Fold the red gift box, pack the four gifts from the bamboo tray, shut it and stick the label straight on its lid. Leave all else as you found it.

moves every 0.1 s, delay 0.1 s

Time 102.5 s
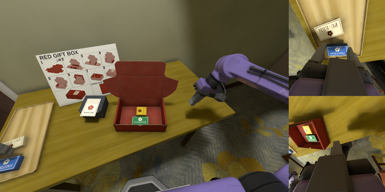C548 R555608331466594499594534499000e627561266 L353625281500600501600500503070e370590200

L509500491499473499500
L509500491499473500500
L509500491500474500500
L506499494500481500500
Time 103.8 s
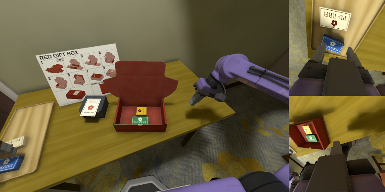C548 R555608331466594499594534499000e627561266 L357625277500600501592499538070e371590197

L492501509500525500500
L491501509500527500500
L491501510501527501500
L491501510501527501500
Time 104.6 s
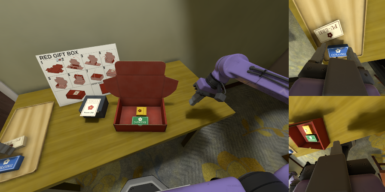C548 R555608331466594499594534499000e627561266 L351625283500600501599500483070e369589203

L491501509500527500500
L491501510501527500500
L491501510501527501500e498500509
L491502509501527501500
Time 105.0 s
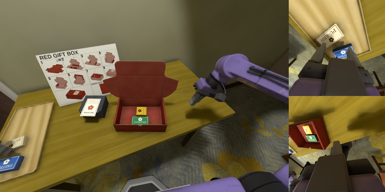C548 R555608331466594499594534499000e627561266 L349626286501600501590499456070e368588206

L492501510500527501500
L492502509500527501500
L491501510500527501500
L491501509501526500500
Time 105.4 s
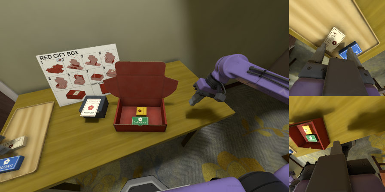C548 R555608331466594499594534499000e627561266 L346627289500600500574500432070e367587209

L491501510501526500500
L491501509501527500500
L492501509500526501500
L494501506500519501500
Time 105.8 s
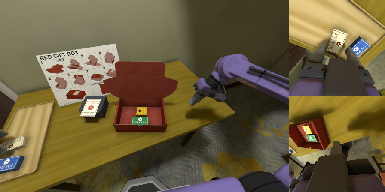C548 R555608331466594499594534499000e627561266 L343627292501600501552500415070e366584212

L496500504
hold
hold
hold
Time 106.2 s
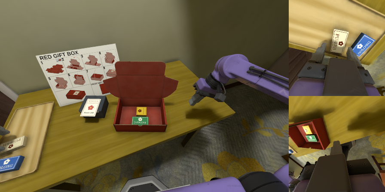C548 R555608331466594499594534499000e627561266 L342627293500600501544500410070e366583213

hold
L501510499500500500497
L502520498
L502525497500500500497
L501525498
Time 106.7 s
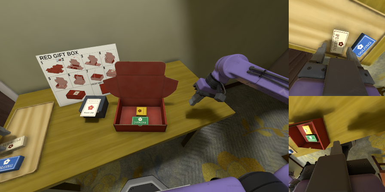C548 R555608331466594499594534499000e627561266 L343630292500600500544500410064e366584212

L501522499500500500497
L501520500e501507500
L500514500
L500508500
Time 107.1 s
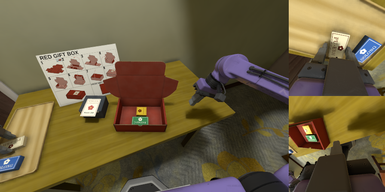C548 R555608331466594499594534499000e627561266 L343637292500600500544500410061e367586211

hold
L500501500500500500497
hold
L500500500500500500497
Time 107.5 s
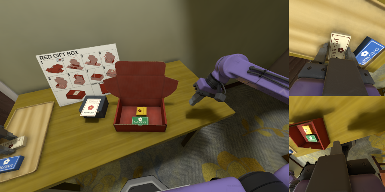C548 R555608331466594499594534499000e627561266 L343639292500600500544500410058e367586211

hold
L500500500500500500497
hold
L500500500500500500497
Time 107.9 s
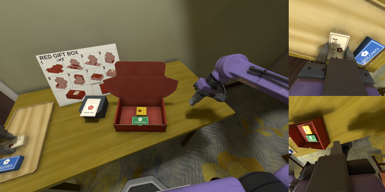C548 R555608331466594499594534499000e627561266 L343639292500600500544500410051e367586211

hold
L500500500500500500497
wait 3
L502487500
L504474501
L511457504
L520448506500498500500
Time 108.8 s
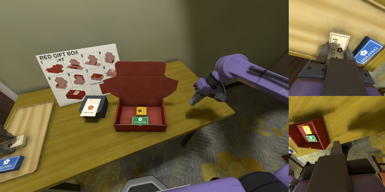C548 R556608331466594499594534499000e627561266 L344635292500600500544500410051e367585211

L536449509500495500500
L550457512500491500500
L562468514500489499500
L569476516500487499500
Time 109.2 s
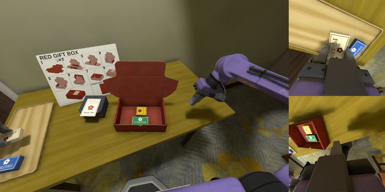C548 R555608331466594499594534499000e627561266 L354620295500600501549501413051e366581213

L573484517499486499500
L575490517499486499500
L576495517499486499500
L577498517500486499500
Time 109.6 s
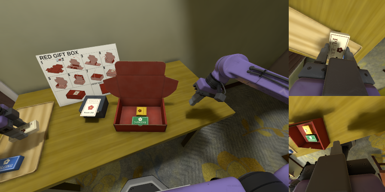C548 R555608331466594499594534499000e627561266 L375615301500600501561501420051e365572219

L577499517500486499500
L577499517500486499500
L577499518500485499500
L577500518500485499500
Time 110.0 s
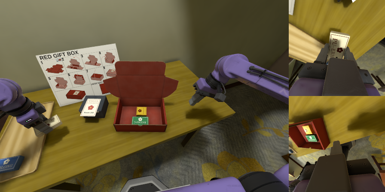C548 R555608331466594499594534499000e627561266 L398615306500600500572501430051e367558230

L577500518500485499500
L577500518500486499500
L577500518500486499500e535460553
L577500518501486499500e541465553
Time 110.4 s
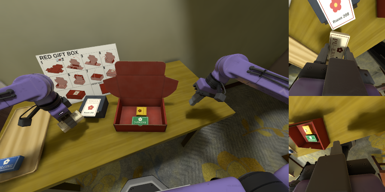C548 R555608331466594499594534499000e627561266 L421614312499600500581501442051e376544246

L577500518501486499500e545470552
L578500518501485499500e549474550
L577499518500485499500
L577499518500485498500
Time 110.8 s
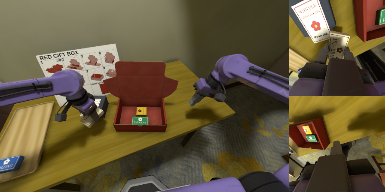C548 R555608331466594499594534499000e627561266 L444615317499600500589501455051e390535261

L577499518500486499500
L577499518501486499500e562489537
L577500518501486499500e564494535
L578500519501486499500e565499531
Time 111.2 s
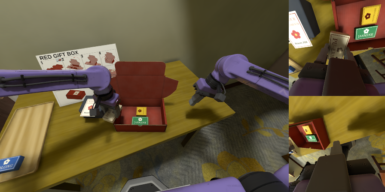C548 R555608331466594499594534499000e627561266 L467614323499600500595501468051e409530273

L578500519500486499500e567502527
L577499519500485499500e569506523
L577499519501485499500e570510519
L576499518501486499500e569514515
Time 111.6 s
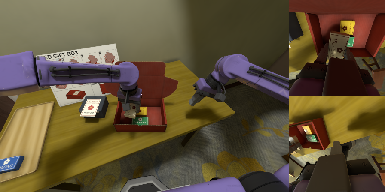C548 R555608331466594499594534499000e626561266 L490614328500600500599500483051e429532281

L567499516501488499500e562516511
L555499513501490499500e551515507
L537499509501493499500
hold
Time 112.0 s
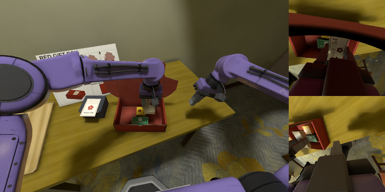C548 R555608331466594499594534499000e626561266 L509614333500600500600500495051e446536284

hold
hold
hold
hold
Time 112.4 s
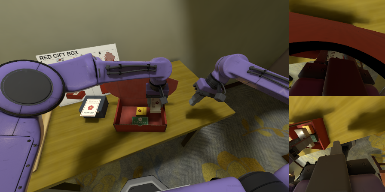C548 R555608331466594499594534499000e627561266 L513614334500600501600500498051e448537284

L500507500
L500515500
L500527500
L500536500
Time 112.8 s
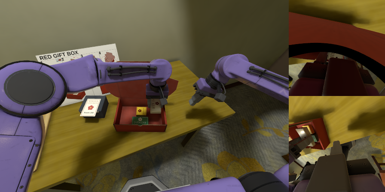C548 R555608331466594499594534499000e626561266 L513618334500600501600500498051e449538285

L500542500e503518509
L500543500e504520510
L500539500
L499532500
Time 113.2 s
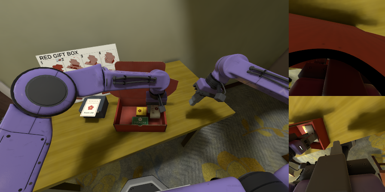C548 R555608331466594499594534499000e626561266 L513631334500600500600500498051e450544288

L500523500
L500515500
L500511500
L500508500500500500510
